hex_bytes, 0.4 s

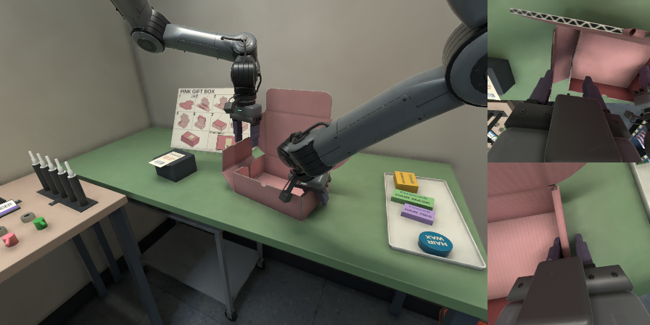R 188 418 588, 40 87 29, 74 -12 -66, 28. L -12 288 752, -4 100 4, 75 6 -66, 60. Base. Camera 445, -3 44 90, 100 7 0

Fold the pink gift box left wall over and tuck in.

800800800800800800B4A7FD61280F5258007FE5CD800800800
